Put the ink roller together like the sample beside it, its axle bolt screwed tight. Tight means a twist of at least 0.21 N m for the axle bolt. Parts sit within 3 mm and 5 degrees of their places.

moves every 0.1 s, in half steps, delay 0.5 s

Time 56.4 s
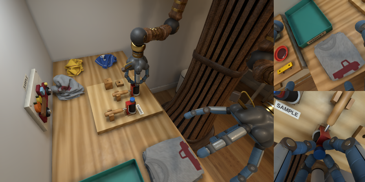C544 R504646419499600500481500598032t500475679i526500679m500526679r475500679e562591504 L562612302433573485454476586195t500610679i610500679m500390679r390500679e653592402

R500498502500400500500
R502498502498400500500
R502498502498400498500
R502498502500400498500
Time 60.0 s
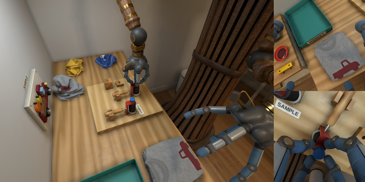C544 R504646419500600499488501599037t500472679i528500679m500528679r472500679e469493472 L561612302433573485454476586195t500610679i610500679m500390679r390500679e654592402

R502502502500588500500t500506495i492501494m499490493r511499493
R502502502500600500500t500511492i484501489m498483488r518499488
R502500502500602500500t500513492i482502489m498481488r519499488
R502498502500602500500m498482490
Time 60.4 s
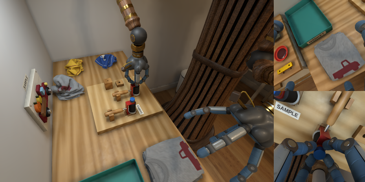C544 R504645418500600499495501600024t500479680i522500679m500523680r478500680e469494474 L561612302433573485454476586195t500610679i610500679m500390679r390500679e654592402

R502498500500602500500
R502498500500602502500i484502491r518499490
R502498500500602502500
R504498500498602500500
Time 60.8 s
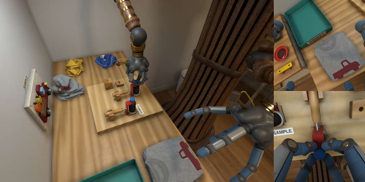C544 R504646419500600500558500582022t500480678i521499678m501522678r479500679e469504486 L561612302433573485454476586195t500610679i610500679m500390679r390500679e654592402

R504498502498602500500
R502498502500600500500
R502498500500600500500
R502498498500602502500t500511494m497483490
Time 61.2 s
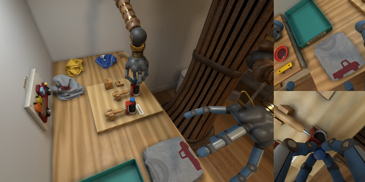C544 R504646419500600500599500516022t500480678i521499678m501522678r479500678e473518500 L561612302433573485454476586195t500610679i610500679m500390679r390500679e654592402

R504498498500602502500e551566526
R502498500500602500500
R502500500500602500500
R502500500500602500500
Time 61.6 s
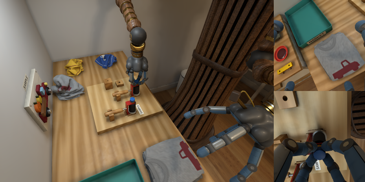C544 R504646419501600499581499441022t500480678i521499678m501522678r479500678e482534512 L561612302433573485454476586195t500610679i610500679m500390679r390500679e654592402

R502498500500602502500
R502498500500602502500
R502500500500600500500
R502500500500600500500
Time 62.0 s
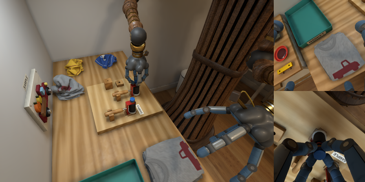C544 R504646419500600500514499401022t500480678i521499678m501522678r479500678e494549519 L561612302433573485454476586195t500610679i610500679m500390679r390500679e654592402

R502500498500602502500
R502500498500602502500e583552477
R502498500500602502500m496483490r518498489
R502498500500602500500
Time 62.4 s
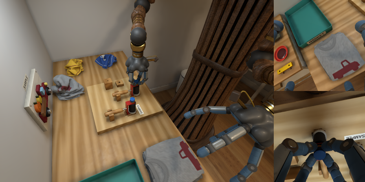C544 R504646419500600499439500421022t500480678i521499678m501522678r479500678e511565523 L561612302433573485454476586195t500610679i610500679m500390679r390500679e654592402

R502498500500602500500
R502498500502600502500
R502498500502600502500
R502498500500602502500
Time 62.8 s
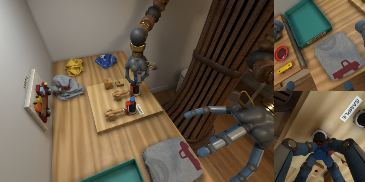C544 R504646419500600499401500488022t500480678i521499678m501521678r479500678e530578520 L562612302433573485454476586195t500610679i610500679m500390679r390500679e653592402

R502498502500602502500
R502498502500600500500
R502498500500600500500
R502498500502600500500
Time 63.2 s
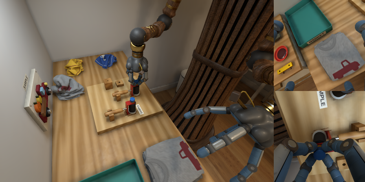C544 R504646419500600499422501562022t500480678i520500677m500522678r479500678e550587511 L561612302433573485454476586195t500610679i610500679m500390679r390500679e653592402

R502498502502594500500
R502498502500558500500
R502498502500520500500
Rt500510494i488501493m498485492r516499491
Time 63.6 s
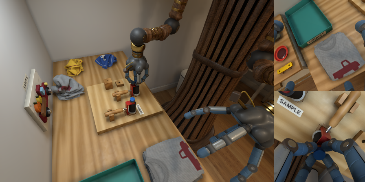C544 R504646419500600499490501599022t500480678i520500677m500522678r479499678e562590504 L562612302433573485454476586195t500610679i610500679m500390679r390500679e653592402

Rt500508496i491501495m498488494r513499493
hold
Rr513500493
hold
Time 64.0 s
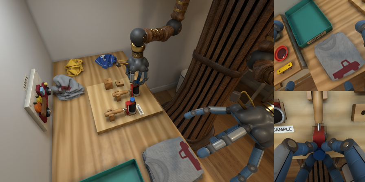C544 R504646418500600500544500590022t500480678i520500677m500522678r479499678e566591501 L562612302433573485454476586195t500610679i610500679m500390679r390500679e653592402

R502496502
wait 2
R502498504t500507497i492501497m499491496r511500495
R502498504500494500500t500502499i497500499m499496498r504500498
R502496502500480500500t500499500i501500500m500501500r499500500
R502496500500462500500t500499500r499500500
R502498500500434502500t500498499i502500499m500502499r499500499
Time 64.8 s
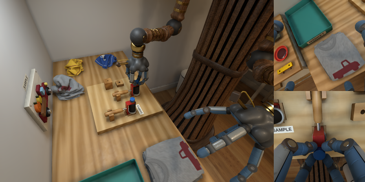C544 R504646419500600500544500590023t500480678i521500677m500522678r478499678e566591501 L561612302433573485454476586195t500610679i610500679m500390679r390500679e653592402

R502498502498410500500t500497499i502500499m500502499r498500499
R502498504500400500500t500496500i504500500m501503500r496500500e467494523
R500500502500398500500
R500500502500400500500t500497501
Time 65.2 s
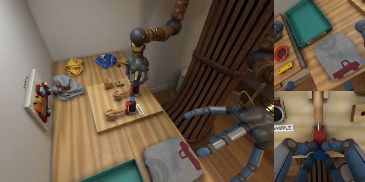C544 R504646419500600500537500593025t500479679i521500678m499523678r477499679e565591502 L561612302433573485454476586195t500610679i610500679m500390679r390500679e654592402

R502500502500400500500i502500501r498501500
R502498502498400500500i502500501m500501500r499501500
R500498502498400498500t500498500
R500498502500400498500
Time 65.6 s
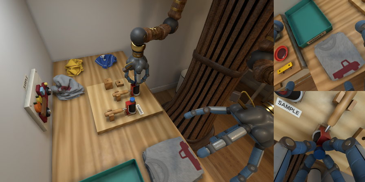C544 R504646419500600500475500597030t500476678i524500677m499525678r475499678e559590506 L562612302433573485454476586195t500610679i610500679m500390679r390500679e653592402

R502498502500400500500
R502500502498400500500
R502500502500400498500
R502498502500400498500
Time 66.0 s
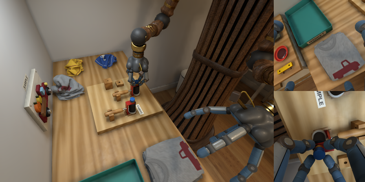C544 R504646419499600500414499551034t500473679i527500678m500527678r472500679e544585515 L561612302433573485454476586195t500610679i610500679m500390679r390500679e653592402

R502498502500400498500e412434503
R502498502500400500500
R502500502500400500500
R502498502500400498500
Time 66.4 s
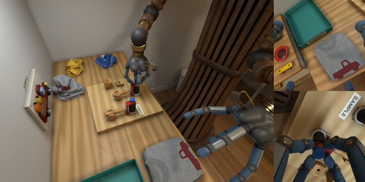C544 R504646419499600500403499475036t500471678i527500678m500527678r472500679e524575521 L561612302433573485454476586195t500610679i610500679m500390679r390500679e653592402

R502498502500400498500
R502498502500400498500
R502498500500400498500e439426468
R500498500500400500500
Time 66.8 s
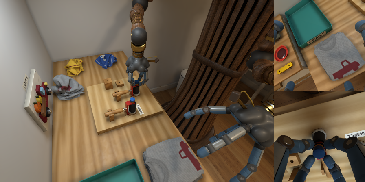C544 R504646419499600500449500414037t500471678i527500678m500527678r472500679e505560522 L561612302433573485454476586195t500610679i610500679m500390679r390500679e653592402

R500498502500400500500
R502498502500400500500
R502498500500398500500
R504498500500398500500
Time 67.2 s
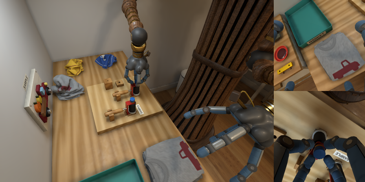C544 R504646419499600500525500403037t500471678i527500678m500527678r472500679e490545518 L561612302433573485454476586195t500610679i610500679m500390679r390500679e654592402

R502498500500400500500
R502498502502400500500
R502496502502400500500e476432435
R502496500500400500500
